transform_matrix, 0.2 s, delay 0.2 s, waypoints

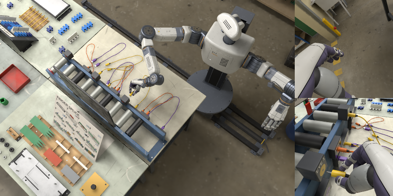R 625 -386 176, 58 -12 -81, -20 -98 0, 3, tips 15 34 125, 16 58 126, 7 45 63, -10 43 56, -22 42 51. L 450 399 417, 0 0 -100, -100 0 0, 96, tips 15 12 123, 21 -106 124, 4 -106 125, -13 -107 122, -28 -104 102. Base. Camera 1171 133 1880, -31 -22 -93, -52 85 -3
right matrix: 0.790 -0.197 0.581 0.625 -0.160 -0.980 -0.116 -0.386 0.592 -0.001 -0.806 0.176; gripper: 0.003; thumb: 0.015 0.034 0.125; index: 0.016 0.058 0.126; middle: 0.007 0.045 0.063; ring: -0.010 0.043 0.056; little: -0.022 0.042 0.051
left matrix: 0.001 -1.000 -0.001 0.450 -1.000 -0.001 0.000 0.399 0.000 0.001 -1.000 0.417; gripper: 0.096; thumb: 0.015 0.012 0.123; index: 0.021 -0.106 0.124; middle: 0.004 -0.106 0.125; ring: -0.013 -0.107 0.122; little: -0.028 -0.104 0.102
base: 0.000 0.000 0.000

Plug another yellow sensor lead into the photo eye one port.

right matrix: 0.782 -0.241 0.575 0.629 -0.195 -0.971 -0.142 -0.388 0.593 -0.001 -0.806 0.174; gripper: 0.000; thumb: 0.017 0.046 0.122; index: 0.018 0.045 0.122; little: -0.021 0.041 0.052
